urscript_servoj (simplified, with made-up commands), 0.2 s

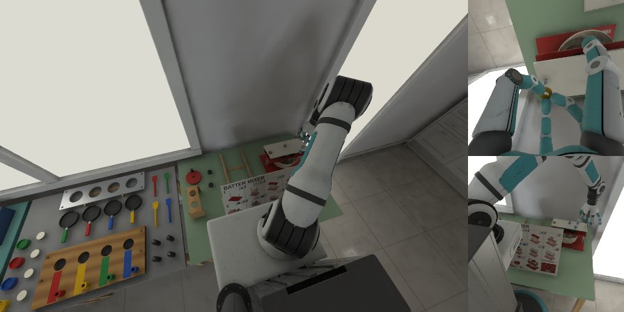R joints 43 52 82 -1 46 -69, 509 -427 1003, -1 0 -100, 90 43 -1, 16, tips 0 -15 132, 89 -29 145, 10 13 132, -10 13 132, -89 -29 145. Torso joints 860. Base. Camera 11 164 1795, 54 -16 -83, -28 -96 0
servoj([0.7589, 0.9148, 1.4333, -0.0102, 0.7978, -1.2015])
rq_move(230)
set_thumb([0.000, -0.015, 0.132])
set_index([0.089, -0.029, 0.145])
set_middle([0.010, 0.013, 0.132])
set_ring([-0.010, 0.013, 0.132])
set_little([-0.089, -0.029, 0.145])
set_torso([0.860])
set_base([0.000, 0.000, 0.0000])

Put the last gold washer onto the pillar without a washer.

servoj([0.7596, 0.9210, 1.4320, -0.0068, 0.7859, -1.2074])
rq_move(254)
set_thumb([0.000, -0.003, 0.122])
set_middle([0.002, 0.003, 0.123])
set_ring([-0.002, 0.004, 0.123])
